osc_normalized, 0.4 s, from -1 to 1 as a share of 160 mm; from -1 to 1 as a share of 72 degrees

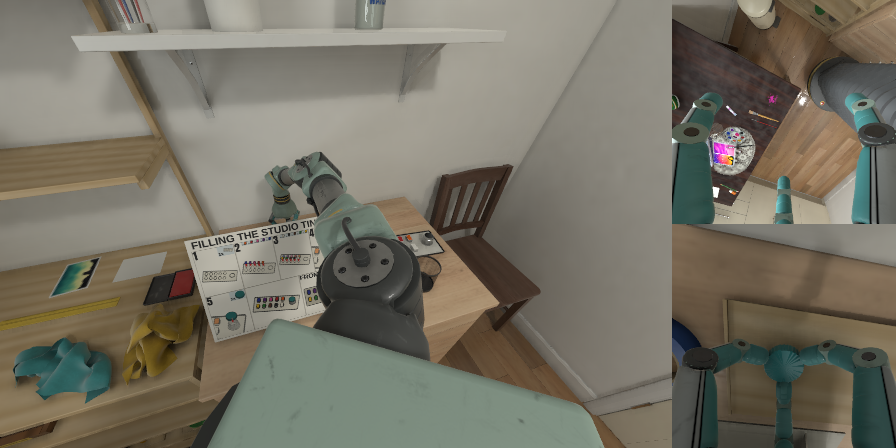R 420 -689 37, 2 -2 -100, -98 -20 -1, 37, tips 0 -27 132, 23 14 132, -23 13 132. L 398 389 466, 0 0 -100, 0 -100 0, 142, tips 0 82 147, 71 -41 147, -71 -41 147. Base. Head -74 42. Camera 48 -82 684, 20 -71 -67, -96 -27 0

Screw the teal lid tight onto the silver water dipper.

[-0.224, -0.046, 0.133, 0.001, 0.002, 0.007, 0.68, 0.000, 0.000, 0.000, 0.000, 0.000, 0.000, 0.000, 0.000, 0.000, 0.000, 0.000, 0.000, 0.000, 0.000, 0.000, -1.00, 0.000, 0.000, 0.000, 0.000, 0.000, 0.000, 0.000, 0.000, 0.000, 0.000, 0.000, 0.000, 0.000, 0.000]
